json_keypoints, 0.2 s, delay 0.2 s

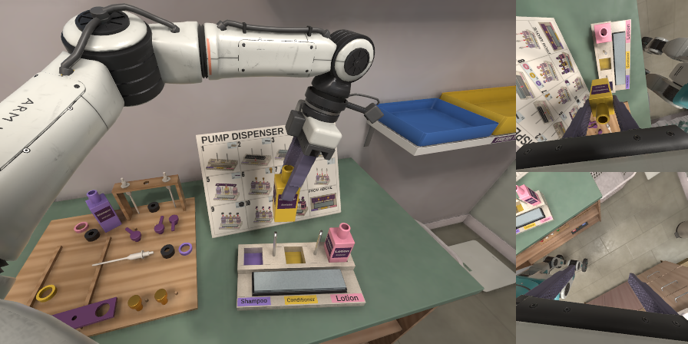R 297 -412 387, 0 0 -100, 0 -100 0, 128. L 495 139 260, -13 23 -96, -88 -48 0, 47. Base. Head 26 38. Camera 148 37 576, 71 34 -62, 44 -90 0
{"right": {"points": [297.2, -412.1, 506.6, 297.1, -338.2, 386.6, 297.2, -486.2, 386.6]}, "left": {"points": [510.9, 111.8, 376.2, 465.9, 123.0, 260.5, 524.9, 155.6, 260.4]}, "base": [0.0, 0.0, 0.000], "head": [0.453, 0.663]}

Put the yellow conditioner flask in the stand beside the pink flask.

{"right": {"points": [297.1, -412.1, 506.7, 297.0, -338.0, 386.7, 297.1, -486.0, 386.6]}, "left": {"points": [503.2, 68.9, 292.4, 461.2, 80.9, 176.5, 515.5, 110.3, 176.3]}}
